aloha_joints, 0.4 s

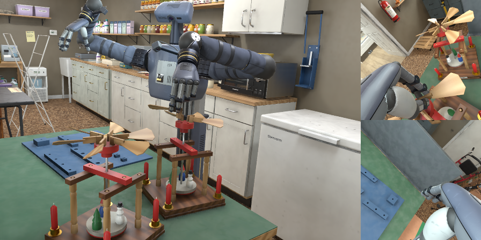R joints 114 56 -70 115 88 -102 57, 461 -228 412, 0 0 -100, 100 0 0, 96, tips 15 -12 123, 21 106 124, 4 106 125, -13 107 122, -28 104 102. L joints 107 73 -92 99 61 -80 66, 572 473 281, 12 -2 -99, -77 -63 -8, 0, tips 15 -37 124, 24 -51 126, 6 -54 125, -10 -42 56, -22 -42 51. Torso joints 701. Base. Camera 1237 1057 466, -74 -63 -24, -66 75 5
[1.862, 1.282, -1.608, 1.723, 1.065, -1.404, 1.152, 0.00, 0.015, -0.037, 0.124, 0.024, -0.051, 0.126, 0.006, -0.054, 0.125, -0.010, -0.042, 0.056, -0.022, -0.042, 0.051, 1.996, 0.979, -1.221, 2.006, 1.529, -1.773, 1.002, 1.00, 0.015, -0.012, 0.123, 0.021, 0.106, 0.124, 0.004, 0.106, 0.125, -0.013, 0.107, 0.122, -0.028, 0.104, 0.102, 0.701, 0.000, 0.000, 0.000]

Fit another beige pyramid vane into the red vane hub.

[1.915, 1.254, -1.684, 1.731, 1.025, -1.443, 1.242, 0.00, 0.017, -0.050, 0.120, 0.022, -0.043, 0.123, 0.005, -0.047, 0.122, -0.011, -0.042, 0.056, -0.021, -0.042, 0.051, 1.997, 0.978, -1.220, 2.005, 1.530, -1.774, 1.002, 1.00, 0.015, -0.012, 0.123, 0.021, 0.106, 0.124, 0.004, 0.106, 0.125, -0.013, 0.107, 0.122, -0.028, 0.104, 0.102, 0.700, 0.000, 0.000, 0.000]
